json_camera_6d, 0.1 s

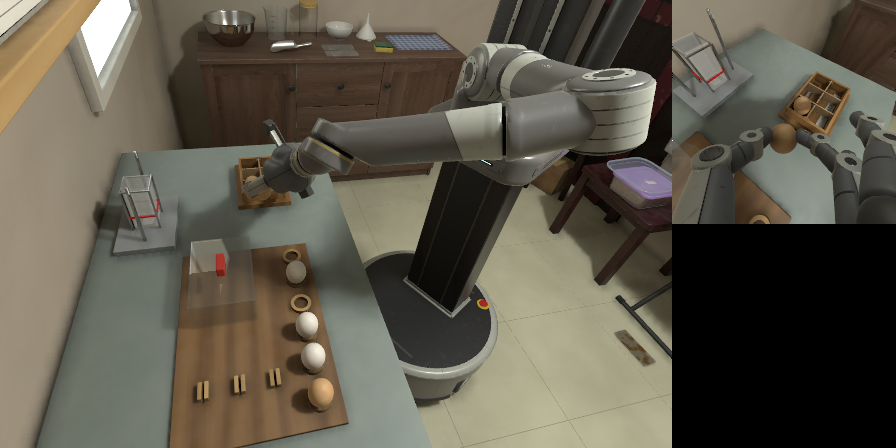R -164 -94 884, -57 13 81, 68 -48 56, 28, tips 0 -27 176, 30 94 176, 0 25 178, -30 95 176. Base. Camera 676, 7 -74 -67
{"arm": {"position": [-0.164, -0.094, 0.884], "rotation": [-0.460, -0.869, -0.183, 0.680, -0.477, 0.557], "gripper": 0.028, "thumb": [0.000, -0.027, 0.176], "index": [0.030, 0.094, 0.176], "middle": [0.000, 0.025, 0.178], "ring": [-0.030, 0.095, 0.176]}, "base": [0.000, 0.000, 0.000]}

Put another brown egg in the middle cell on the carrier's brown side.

{"arm": {"position": [-0.185, -0.131, 0.911], "rotation": [-0.427, -0.891, -0.156, 0.729, -0.441, 0.523], "gripper": 0.014, "thumb": [0.000, -0.016, 0.173], "index": [0.030, 0.094, 0.176], "middle": [0.000, 0.009, 0.173], "ring": [-0.030, 0.094, 0.176]}, "base": [0.000, 0.000, -0.001]}
